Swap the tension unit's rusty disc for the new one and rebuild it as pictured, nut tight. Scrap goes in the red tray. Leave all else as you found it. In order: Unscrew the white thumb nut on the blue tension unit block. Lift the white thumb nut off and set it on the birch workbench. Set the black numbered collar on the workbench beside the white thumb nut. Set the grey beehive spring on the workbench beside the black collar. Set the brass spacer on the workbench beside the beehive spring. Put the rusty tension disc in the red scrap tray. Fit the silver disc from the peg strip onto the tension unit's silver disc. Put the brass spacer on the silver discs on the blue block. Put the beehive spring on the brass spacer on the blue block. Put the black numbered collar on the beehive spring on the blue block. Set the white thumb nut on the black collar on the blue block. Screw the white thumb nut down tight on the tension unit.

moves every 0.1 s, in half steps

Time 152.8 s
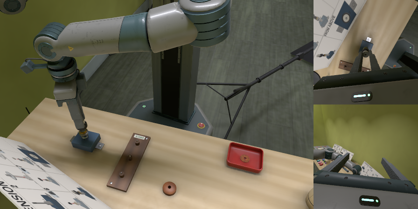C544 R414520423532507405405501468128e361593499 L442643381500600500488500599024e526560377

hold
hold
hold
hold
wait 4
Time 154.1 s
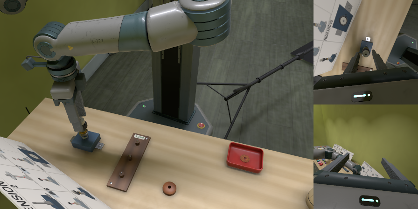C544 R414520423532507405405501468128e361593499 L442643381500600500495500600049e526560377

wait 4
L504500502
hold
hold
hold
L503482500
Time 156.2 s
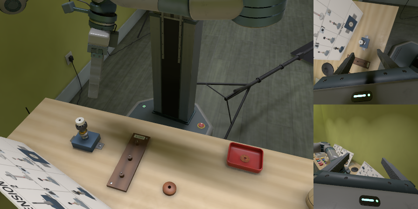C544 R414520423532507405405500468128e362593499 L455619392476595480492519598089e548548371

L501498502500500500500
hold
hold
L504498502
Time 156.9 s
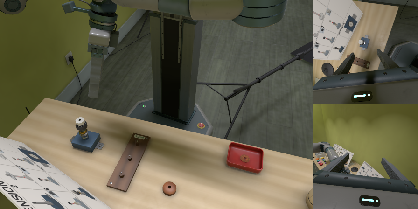C544 R414520423532507405405500468128e361593499 L455619392477595480492519598089e548548371

done
